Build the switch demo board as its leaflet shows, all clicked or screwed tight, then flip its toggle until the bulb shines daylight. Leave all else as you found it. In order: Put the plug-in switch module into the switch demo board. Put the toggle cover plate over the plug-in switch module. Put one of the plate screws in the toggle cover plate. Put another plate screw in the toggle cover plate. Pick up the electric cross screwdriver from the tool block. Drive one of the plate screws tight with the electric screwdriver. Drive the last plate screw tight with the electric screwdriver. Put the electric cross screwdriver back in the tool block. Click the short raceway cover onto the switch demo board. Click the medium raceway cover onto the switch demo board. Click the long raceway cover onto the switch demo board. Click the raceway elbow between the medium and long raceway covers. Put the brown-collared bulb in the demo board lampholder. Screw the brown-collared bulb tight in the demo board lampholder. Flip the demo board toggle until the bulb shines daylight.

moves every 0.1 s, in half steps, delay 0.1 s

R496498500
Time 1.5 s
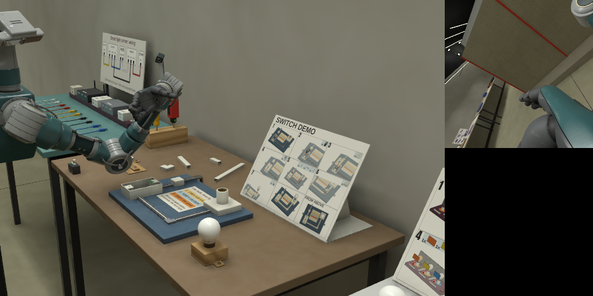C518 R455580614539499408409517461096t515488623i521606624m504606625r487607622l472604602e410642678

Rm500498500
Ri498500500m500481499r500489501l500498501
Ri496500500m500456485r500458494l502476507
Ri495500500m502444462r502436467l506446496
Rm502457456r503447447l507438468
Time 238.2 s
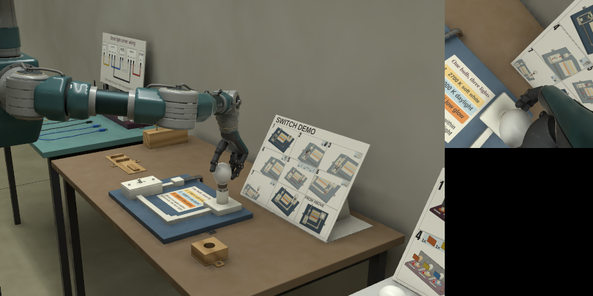C518 R503639631468588465559547566069t515504624i524588625m507589625r490540566l479539560e474571554

R490496503502394500500
R488500501502396500500
R488500497500396500500
R488498497500394500500e497502514
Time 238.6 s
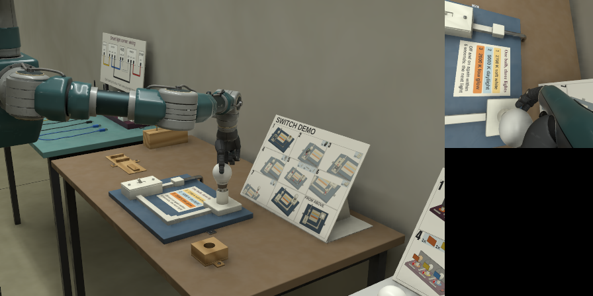C518 R502639631503588453495547588069t515504624i524588625m507589625r490540566l479539560e474572557

R488498497500394500500e497498510
R492498496500394500500e497502510
R492500494500394502500e498504508
R494500492500396502500e500498506
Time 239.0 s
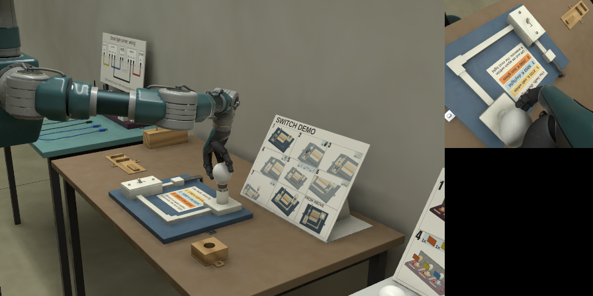C518 R502639630536588469434547558069t515504624i524588625m507589625r490540566l479539560e474572559

R494498492500396500500
R496498492500394500500
R498498492500394500500
R500500492500396500500e502490496
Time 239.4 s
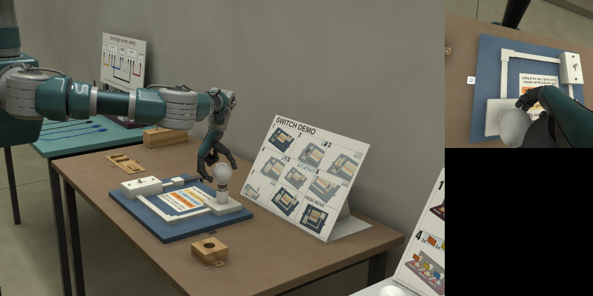C518 R502639630547588504412547493069t515504624i524588625m507589625r490540566l479539560e474572559

R502500494500402500500t500503500i500497500m500497500
R502498496500420502500t500505500i500495500m500495500
R500498498500444502500
R498498500500472500500t500505500i500495500m500495500
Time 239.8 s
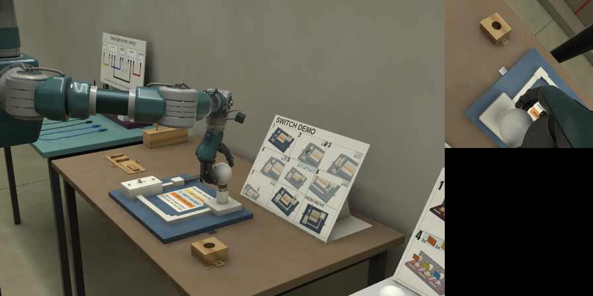C518 R502639629533588533438547437065t515507624i524586625m507587625r490540566l479539560e474570557

Rt500504500i500495500m500495500
Rt500504500i500495500m500495500
R498500500500500500500t500499500i500495500m500495500
Rt500501500i500499500m500499500
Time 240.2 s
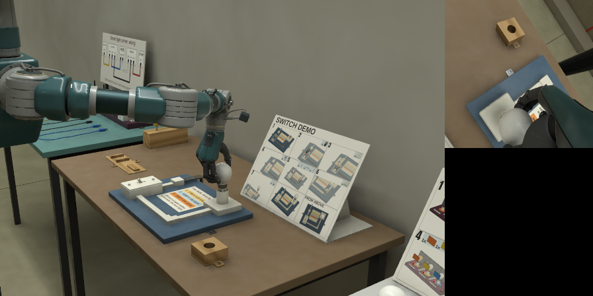C518 R502639630528588537446547430055t515511624i524580626m507581626r490540566l479539560e474570556

Rt500510500i500496500m500496499r500500499l500500499
R498498502t501520498i499493499m500493498r500500497l500500497
Rt501523497i499490499m499490498l501500497
R496500502500504500500r500500497
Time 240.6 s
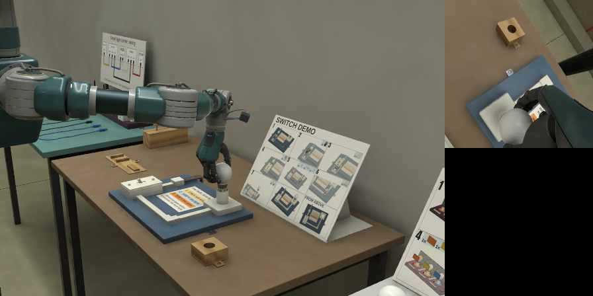C518 R502639630528588538446547430053t515512625i524580626m507580625r490540564l479539558e474570556

R494500502500524500500t501523496i499488498m500488497r500500497l501501497
R494500504500546500500
R492500506498574498500r500500497e497502510
R492500508498594498500t502523496r500500497l500500498e497502512
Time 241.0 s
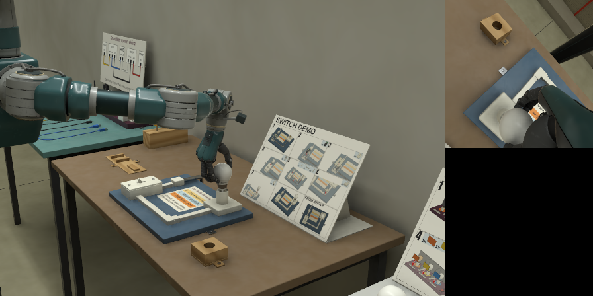C518 R502639630537588529431547445052t515512624i524579625m506579625r490540561l479540555e474571557

R493500510500602500500e497508512
R495498510500604500500e497508510
R498498508500604500500r500501498l500501498e499506510
R500500508500604500500e498508502
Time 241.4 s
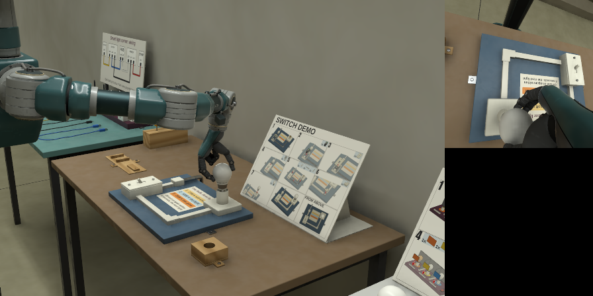C518 R502640630547588495412547509052t515512624i524579625m507579625r490540558l479540553e474572559

R502500508500604498500e498504498
R502498506500604498500r499501499l500501499e500500496
R504498506500606500500
R504500504500606500500
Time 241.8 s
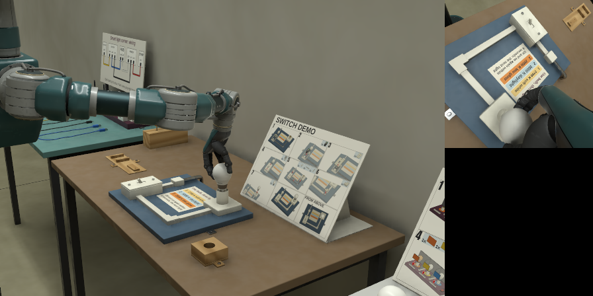C518 R502640630525588461451547574052t515512624i524579625m507579625r490542556l478542551e474573559

R504500502500604498500r500502499
R504498502500604498500e503492490
R504498500498604500500
R504500498498604500500
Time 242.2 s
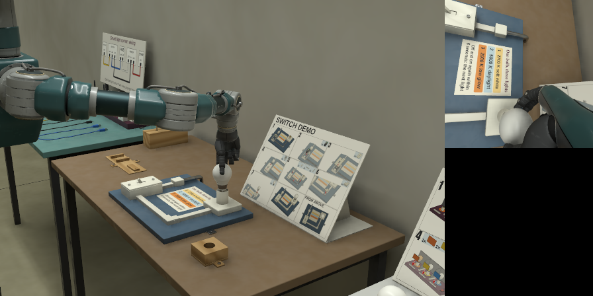C518 R502640631495588453509547588052t515512624i524579625m507579625r490543556l478542551e474572557

R504500496500606498500e503496488
R504498494500606498500
R502498494498604500500
R500500494498604500500e500492492
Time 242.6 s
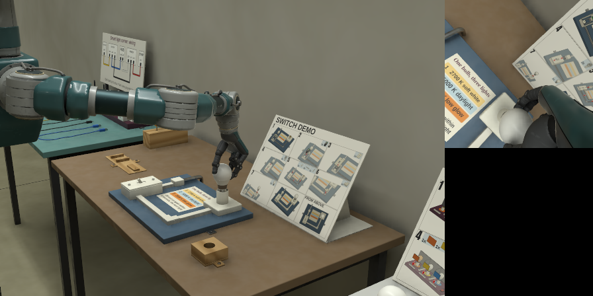C518 R503640630463588471569547555052t515512624i524579625m507579625r490543556l478542551e474571554

R500498494498604498500
R498498492498600500500
R496498494500580500500
R496498496500560500500
